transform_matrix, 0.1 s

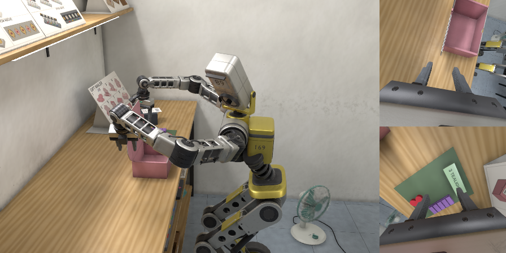R 562 -250 118, 5 -4 -100, 97 -23 6, 66. L 468 276 196, 7 -47 -88, -99 -14 -1, 49. Base. Camera -35 1635 863, 16 -91 -37, -98 -18 0
right matrix: 0.232 0.971 0.052 0.562 0.972 -0.230 -0.040 -0.250 -0.027 0.060 -0.998 0.118; gripper: 0.066
left matrix: 0.122 -0.990 0.071 0.468 -0.873 -0.141 -0.467 0.276 0.472 -0.005 -0.881 0.196; gripper: 0.049
base: 0.000 0.000 0.000

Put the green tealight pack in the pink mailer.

right matrix: -0.012 0.999 0.041 0.608 0.991 0.017 -0.129 -0.265 -0.130 0.039 -0.991 0.097
left matrix: 0.075 -0.996 0.054 0.483 -0.881 -0.092 -0.464 0.276 0.467 -0.013 -0.884 0.198
